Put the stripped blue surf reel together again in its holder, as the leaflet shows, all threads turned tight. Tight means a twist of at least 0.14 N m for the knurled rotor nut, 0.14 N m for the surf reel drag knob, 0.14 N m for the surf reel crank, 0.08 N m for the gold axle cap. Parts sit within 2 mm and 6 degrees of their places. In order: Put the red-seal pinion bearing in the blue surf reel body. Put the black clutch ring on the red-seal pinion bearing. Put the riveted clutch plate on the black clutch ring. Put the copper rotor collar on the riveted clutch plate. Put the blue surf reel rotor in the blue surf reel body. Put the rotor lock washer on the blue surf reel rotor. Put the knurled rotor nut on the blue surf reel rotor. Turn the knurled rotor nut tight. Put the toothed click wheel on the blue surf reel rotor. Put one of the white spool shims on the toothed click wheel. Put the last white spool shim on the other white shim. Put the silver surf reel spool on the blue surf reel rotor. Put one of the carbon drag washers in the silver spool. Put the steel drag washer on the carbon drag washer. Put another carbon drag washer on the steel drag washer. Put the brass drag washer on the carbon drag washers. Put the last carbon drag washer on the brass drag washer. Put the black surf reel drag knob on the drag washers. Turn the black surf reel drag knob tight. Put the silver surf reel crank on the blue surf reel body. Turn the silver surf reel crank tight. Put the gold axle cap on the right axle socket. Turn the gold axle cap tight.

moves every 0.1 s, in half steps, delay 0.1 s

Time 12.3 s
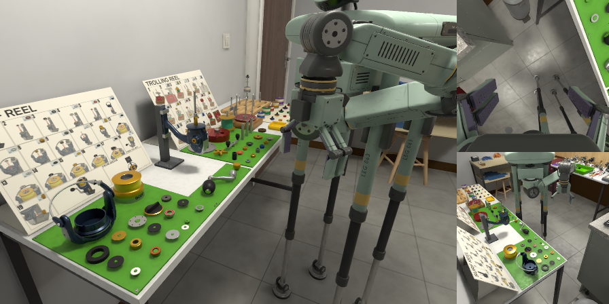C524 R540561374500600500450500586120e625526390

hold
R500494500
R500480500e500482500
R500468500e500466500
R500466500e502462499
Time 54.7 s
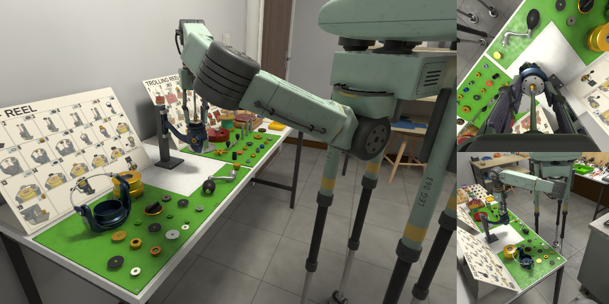C524 R473560455500600500405500468041e498517369

R500502500500500500507
hold
hold
R500492500
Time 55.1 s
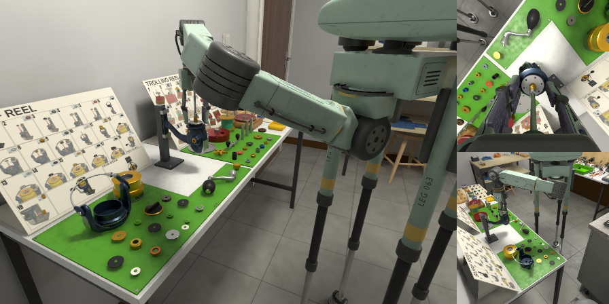C524 R473561455499600500405500468048e498517369

R500480500
R500460500
R500434500
R500414500
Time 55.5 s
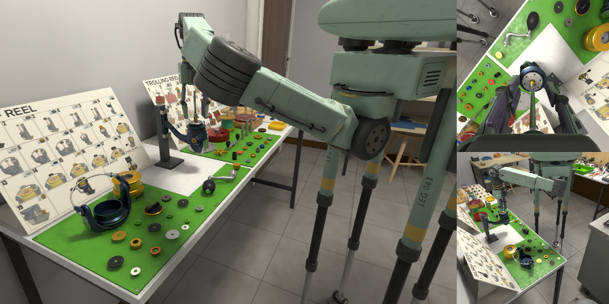C524 R473554455500600500405500468048e499515370

R500404500
R500412496500500500481
R499434489
R496460469
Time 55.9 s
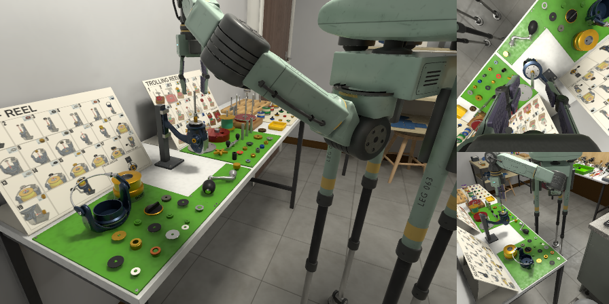C524 R473535454500600501405500468047e502507374

R492482440
R490498416
R489508399e521526426
R486520394
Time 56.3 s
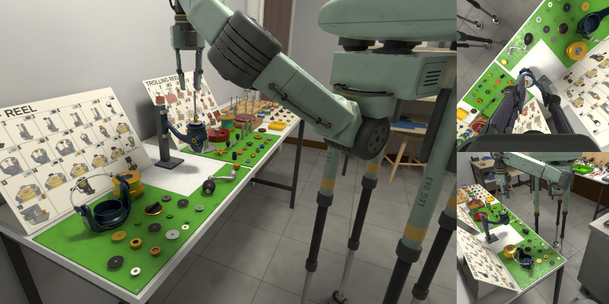C524 R472532440499600501405499468029e506506366

R484538395
R486554398
R488564407
R488568411e546524433
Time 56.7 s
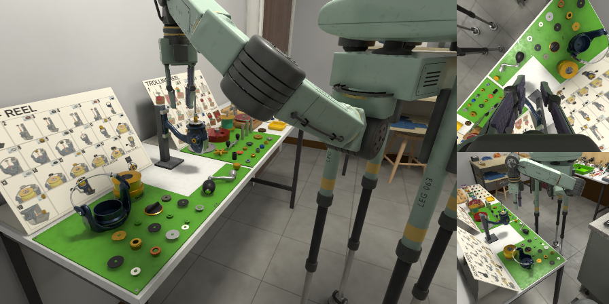C524 R469541418499600501405500468029e511515349

R487568414e551518439
R488570411e546528443
R488572411e551522448
R487570409e554520451
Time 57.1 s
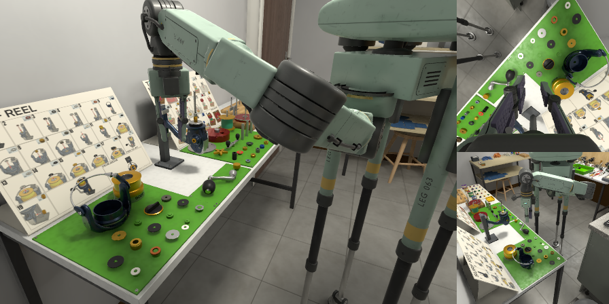C524 R466556399500600500405500468029e521522335

R488566411
R488568411
R488570411
R488570413
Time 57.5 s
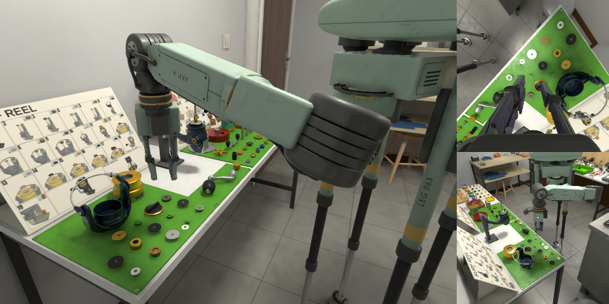C524 R463571379500600501405500468029e531529325

R488572413
R493574424
R500574438
R504558461
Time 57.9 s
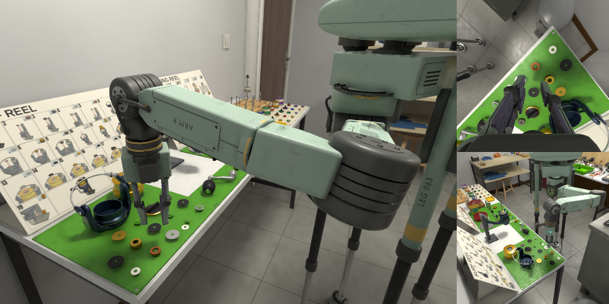C524 R461587362500600501405500468029e539538319

R503538479
R502520490
R501510497
R502506499
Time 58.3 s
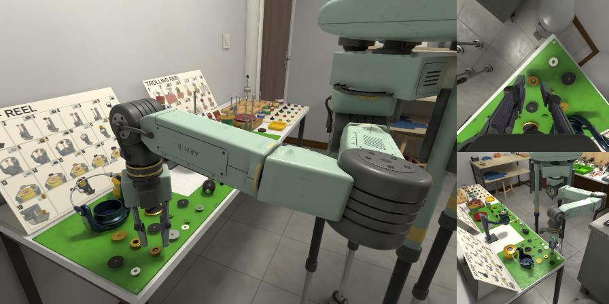C524 R462595357500600500405500468029e542543316

hold
hold
hold
R498510501
R498522501
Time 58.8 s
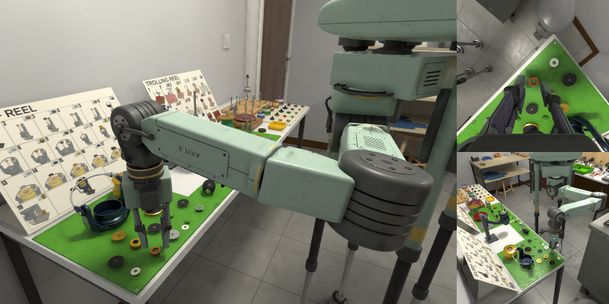C524 R462595357500600500405500468029e542544316

R500526500
R500522500
R500512500
R500504500
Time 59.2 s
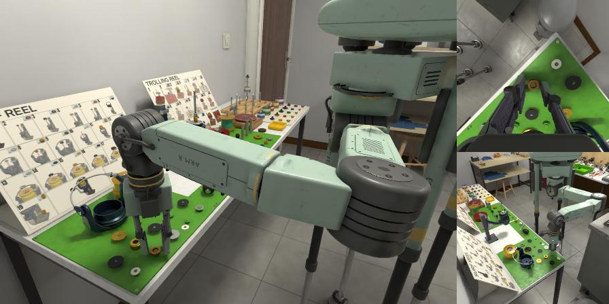C524 R462600357500600500405500468029e542546316

hold
R500500500500500500486
hold
hold
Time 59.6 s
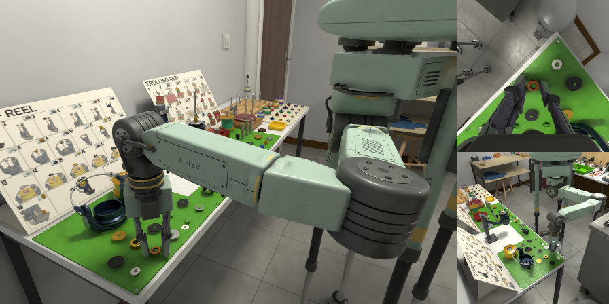C524 R462601357500600500405500468025e542546316

hold
hold
hold
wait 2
R500488500
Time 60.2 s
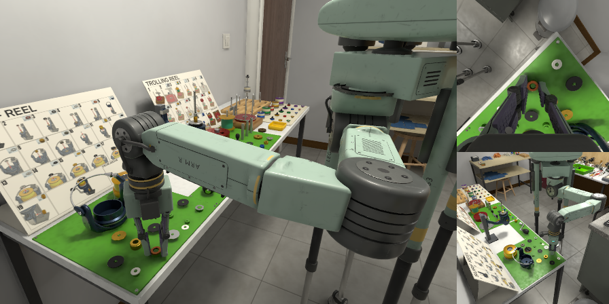C524 R462601357500600500405500468020e542546316

R500474500
R502450504
R501430511
R504424533
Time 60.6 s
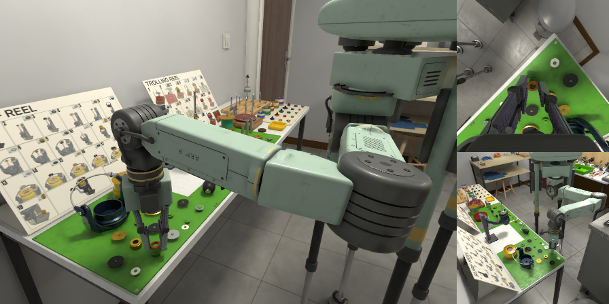C524 R462595357499600500405500468020e542543316

R510426559
R513430576
R514430584
R515430585
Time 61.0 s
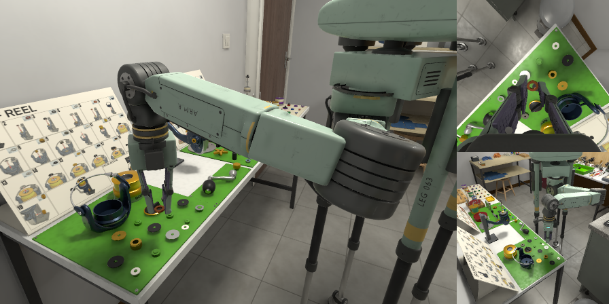C524 R463579369499600500405499468020e538534320

R513430586
R513430586
R513430586
R514430588
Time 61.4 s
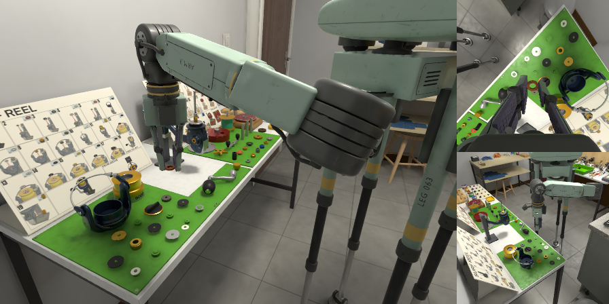C524 R467564387499600500405499468020e531524327

R514432584
R513430586
R514430588
R514434588
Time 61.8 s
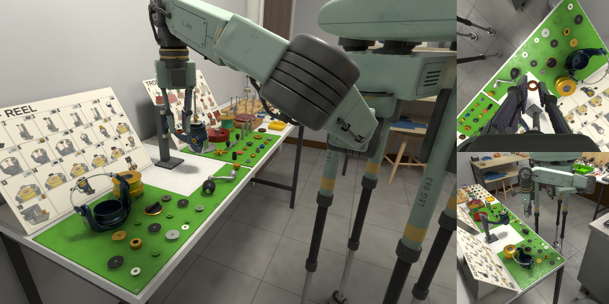C524 R470548406499600500405499468020e523513338

R515436590
R515448594e455478569
R517462598e446496573
R515480594e458492570
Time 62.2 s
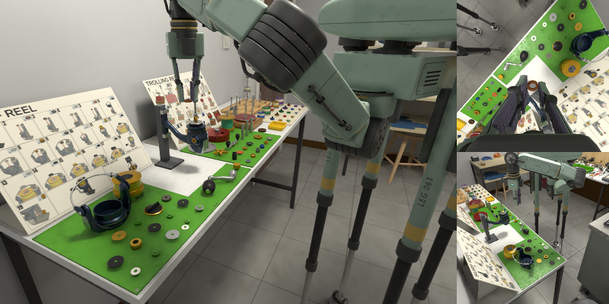C524 R473535426500600500405500468020e516504352

R513490585e463496563
R508496556e469508543
R505500531e476514524
R502502514e487510510
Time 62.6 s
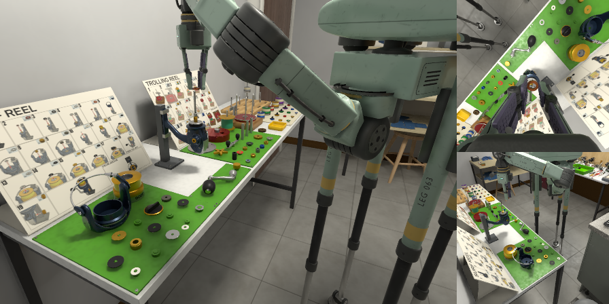C524 R476531443500600500405499468020e508504365

R502500508
hold
R501500502
hold
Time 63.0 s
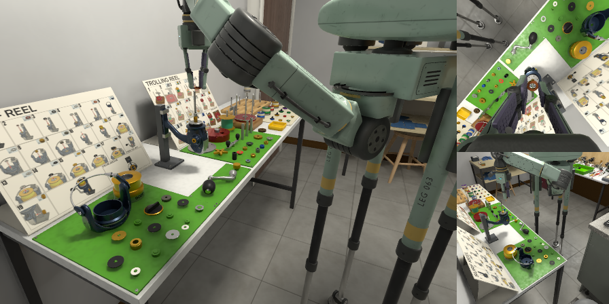C524 R477532445500600500405500468020e506505367

R500500500
hold
hold
hold
R496500511
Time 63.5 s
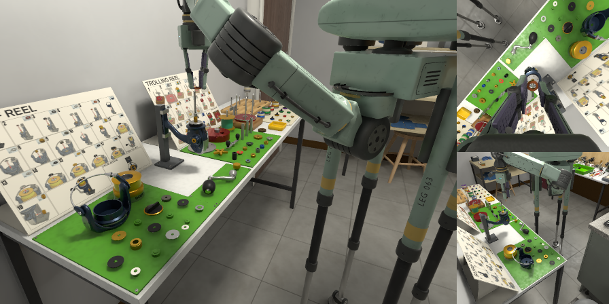C524 R477532445500600500405500468020e506505367

R491502524
R485504540
R483508545
R488516532
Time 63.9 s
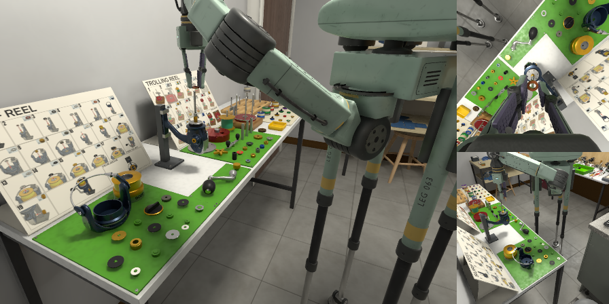C524 R474532451500600500405500468020e504505372

R495526513
R499540503
R499552498
R500564500
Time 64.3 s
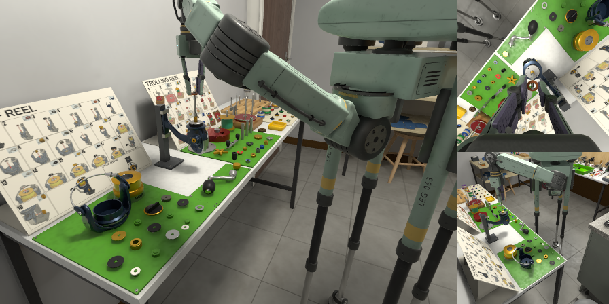C524 R473539454499600500405499468020e502507374

R500568500
R500558500
R500542500
R502534499
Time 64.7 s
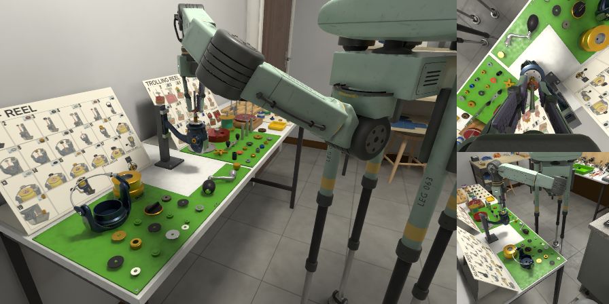C524 R473552454500600500405500468020e500513371

R500532500
R500530500
R500524500
R500512500
